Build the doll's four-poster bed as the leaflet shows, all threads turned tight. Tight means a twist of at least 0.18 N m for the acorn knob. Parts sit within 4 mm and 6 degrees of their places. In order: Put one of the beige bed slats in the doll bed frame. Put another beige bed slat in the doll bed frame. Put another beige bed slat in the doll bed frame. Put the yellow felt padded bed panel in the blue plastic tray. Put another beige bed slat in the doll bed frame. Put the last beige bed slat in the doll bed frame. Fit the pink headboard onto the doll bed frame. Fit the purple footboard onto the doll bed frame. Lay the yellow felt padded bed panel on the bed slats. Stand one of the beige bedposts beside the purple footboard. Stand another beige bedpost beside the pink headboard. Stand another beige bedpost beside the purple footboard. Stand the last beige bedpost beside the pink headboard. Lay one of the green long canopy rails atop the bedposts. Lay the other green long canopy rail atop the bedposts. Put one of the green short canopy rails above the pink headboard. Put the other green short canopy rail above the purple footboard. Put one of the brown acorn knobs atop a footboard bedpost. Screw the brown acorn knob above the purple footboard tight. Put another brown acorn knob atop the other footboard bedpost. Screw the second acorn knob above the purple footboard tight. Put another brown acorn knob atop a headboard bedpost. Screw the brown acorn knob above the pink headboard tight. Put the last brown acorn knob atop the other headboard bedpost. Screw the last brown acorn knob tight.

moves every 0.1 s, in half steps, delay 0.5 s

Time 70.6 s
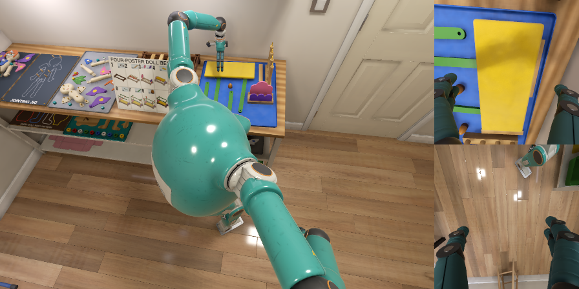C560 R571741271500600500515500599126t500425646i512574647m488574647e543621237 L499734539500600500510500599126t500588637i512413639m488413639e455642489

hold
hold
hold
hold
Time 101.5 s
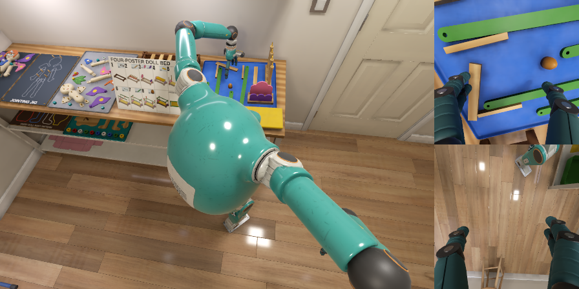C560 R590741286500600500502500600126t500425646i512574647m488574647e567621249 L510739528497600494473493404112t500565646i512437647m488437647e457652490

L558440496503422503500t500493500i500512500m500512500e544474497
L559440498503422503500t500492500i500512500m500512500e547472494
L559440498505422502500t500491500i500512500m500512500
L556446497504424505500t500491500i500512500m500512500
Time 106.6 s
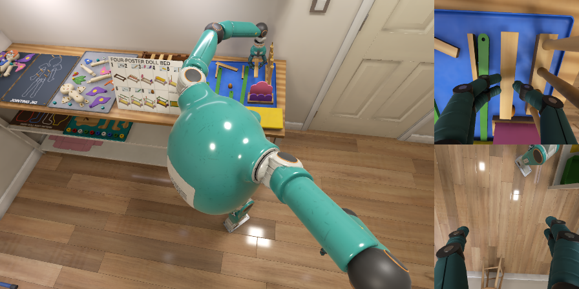C560 R590741286500600500502500600126t500425646i512574647m488574647e567621249 L545729527499600501599501488018t500519645i512484646m488484646e485651488

L375516524500500494500
L375516524500500494500
L373516524500502494500
L373516526500502494500
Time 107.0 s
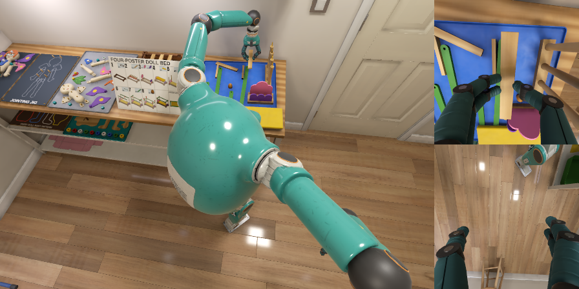C560 R590741286500600500502500600126t500425646i512574647m488574647e567621249 L532721530502600501599498487018t500519645i512484646m488484646e467644490

L373516526502502493500
L375516524502502493500
L375516524500502494500
L373516526500500494500
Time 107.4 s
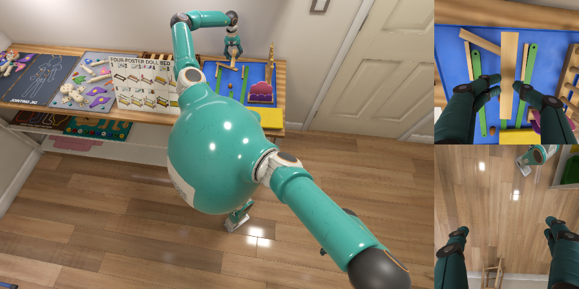C560 R590741286500600500502500600126t500425646i512574647m488574647e567621249 L505724535506600501599494486018t500519645i512484646m488484646e445642487

L373516526502500493500
L373518524502502493500
L377520523502502493500
L385520522502502495500
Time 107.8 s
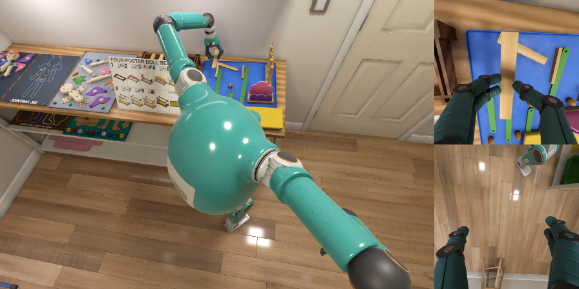C560 R590741286500600500502500600126t500425646i512574647m488574647e567621249 L474728541512599502598488485018t500519645i512484646m488484646e431640481

L415522518501502496500
L448526510501500497500
L477518506
hold
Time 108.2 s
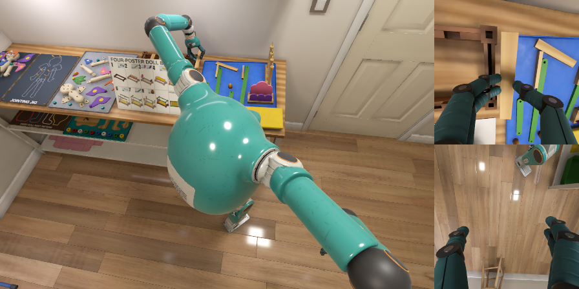C560 R590741286500600500502500600126t500425646i512574647m488574647e567621249 L446731546518598502597483484018t500519645i512484646m488484646e426641478

hold
hold
L500502500
L499504498
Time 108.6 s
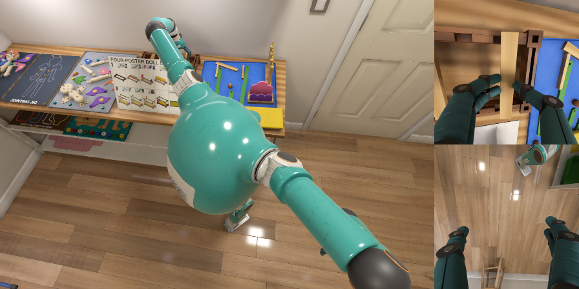C560 R590741286500600500502500600126t500425646i512574647m488574647e567621249 L433736549520598503597481483018t500519645i512484646m488484646e426646480

L499508498
L499510498
L499510498
L499508496e506498504
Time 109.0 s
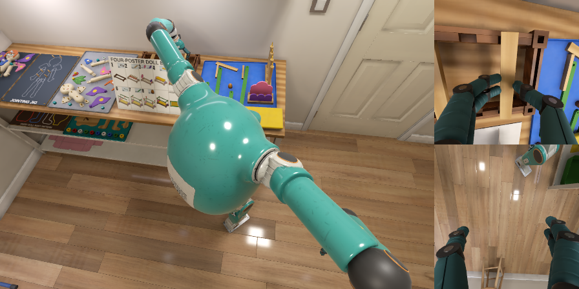C560 R590741286500600500502500600126t500425646i512574647m488574647e567621249 L433736549520598503597481483018t500519645i512484646m488484646e426646480

L501506496497500499500
L502506499494500500500
L500504500492500501500
L500506500492498501500
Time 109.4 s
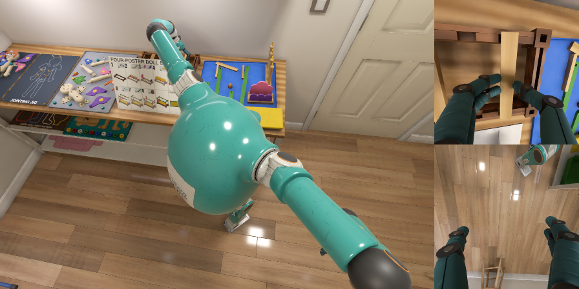C560 R590741286500600500502500600126t500425646i512574647m488574647e567621249 L433738548520598503597481483018t500519645i512484646m488484646e426647480

L498504501494500502500
L496504501
L496504499501500508500
L502506499502498518500t500476489i500520491
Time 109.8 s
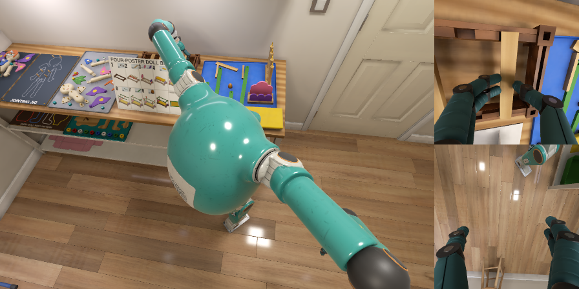C560 R590741286500600500502500600126t500425646i512574647m488574647e566621249 L433739548520598500597481484018t500519645i512484646m488484646e429649481

L506508498504500524500
L506510500505500526500
L506508500503500520500
L504504501501500510500
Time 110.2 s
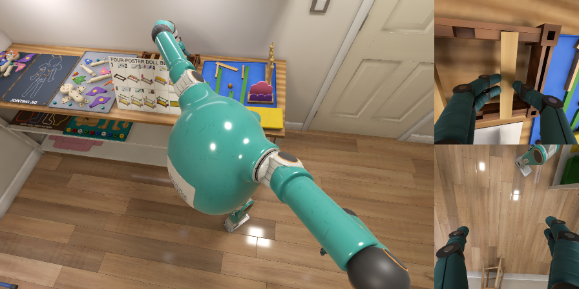C560 R590741286500600500502500600126t500425646i512574647m488574647e566621249 L432740548517599498597483485018t500519645i512484646m488484646e430650482

hold
hold
Lt500481492i500515494m500516494
Lt500493498i500505498m500505498
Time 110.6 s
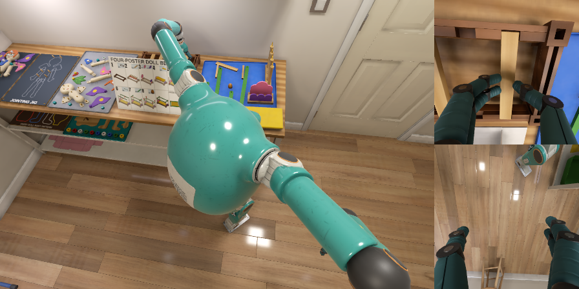C560 R590741286500600500502500600126t500425646i512574647m488574647e566621249 L433742548500600500599500485018t500519645i512484646m488484646e431647482

Lt500501500i500499500m500499500
Lt500502500i500498500m500498500
Lt500503500i500497500m500497500
Lt500504500i500496500m500496500
Lt500506500i500494500m500493500
Lt500503500m500495500
hold
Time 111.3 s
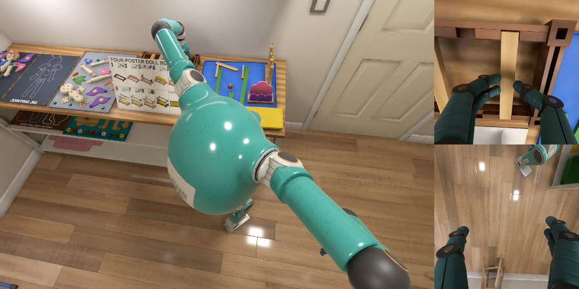C560 R590741286500600500502500600126t500425646i512574647m488574647e566621249 L433742548498600501599502485021t500520645i512482646m488482646e431647482

hold
Lm500499500
L500498500
hold
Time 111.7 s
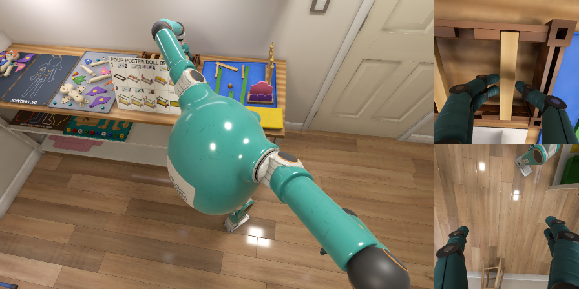C560 R590741286500600500502500600126t500425646i512574647m488574647e566621249 L433742548498600501599502485031t500525645i512478646m488477646e431647483

L502496499
L502494499
L504474501
L508458499500496500500
L523462500500488500500
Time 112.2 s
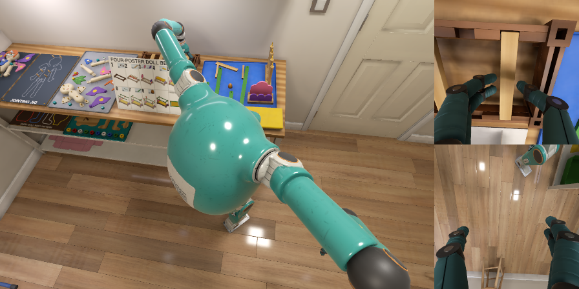C560 R590741286500600500502500600126t500425646i512574647m488574647e566621249 L433742548498600501599502485033t500526645i512475646m488475646e431647482

L542478500500478500500
L573490501498464501500
L596496502498452501500
L611502501498446501500e546506522
